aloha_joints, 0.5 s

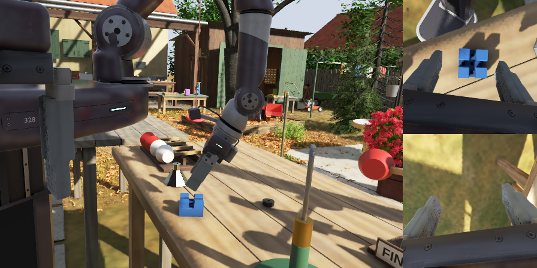R joints 13 4 19 129 0 28 10, 317 -248 262, 0 0 -100, 39 92 0, 94. L joints 27 32 43 105 -4 30 -1, 207 272 95, -46 -20 -86, -38 92 -1, 82. Torso joints 844. Base. Camera 536 -349 349, -45 87 -21, 89 46 5
[0.471, 0.560, 0.750, 1.836, -0.065, 0.523, -0.017, 0.87, 0.230, 0.068, 0.333, 2.252, 0.003, 0.489, 0.168, 1.00, 0.844, 0.000, 0.000, 0.000]

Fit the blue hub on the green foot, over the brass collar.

[0.553, 0.571, 0.752, 1.829, -0.046, 0.520, -0.014, 0.87, 0.229, 0.069, 0.333, 2.251, -0.001, 0.489, 0.172, 1.00, 0.844, 0.000, 0.000, 0.000]
